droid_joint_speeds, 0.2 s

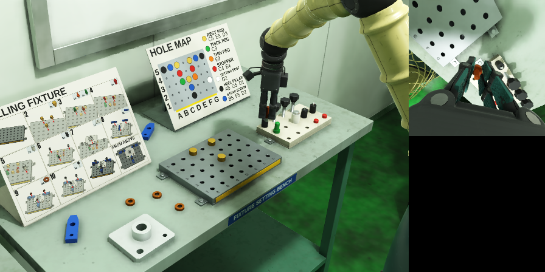R joints 151 -3 -42 110 27 -52 -66, 597 -536 121, 0 -1 -100, 20 -98 1, 18. Torso joints 480. Camera 290 883 913, 29 -80 -53, -93 -36 3

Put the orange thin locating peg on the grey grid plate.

[0.08, -0.02, 0.27, 0.01, -0.14, 0.04, -0.39, 1.00, -0.001]
